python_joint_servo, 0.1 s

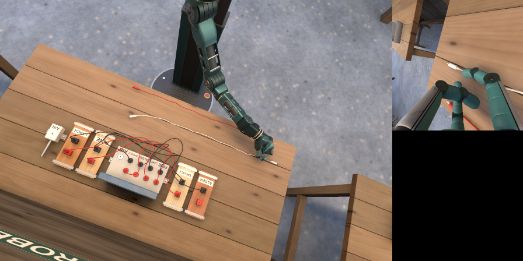R joints -54 31 67 54 -22 124, 429 580 45, 25 66 -71, -20 -68 -71, 29, tips 0 29 107, 17 10 152, -17 10 152. Torso joints 637. Base. Camera 818 119 1194, -31 5 -95, -34 93 16
arm.servo_j([-0.941, 0.538, 1.170, 0.939, -0.377, 2.168])
arm.gripper.move(0.029)
arm.move_thumb(0.000, 0.029, 0.107)
arm.move_index(0.017, 0.010, 0.152)
arm.move_middle(-0.017, 0.010, 0.152)
torso.move(0.637)
base.move(0.000, 0.000, 0.000)

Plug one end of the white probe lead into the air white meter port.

arm.servo_j([-0.942, 0.559, 1.105, 0.966, -0.351, 2.171])
arm.move_middle(-0.017, 0.009, 0.152)
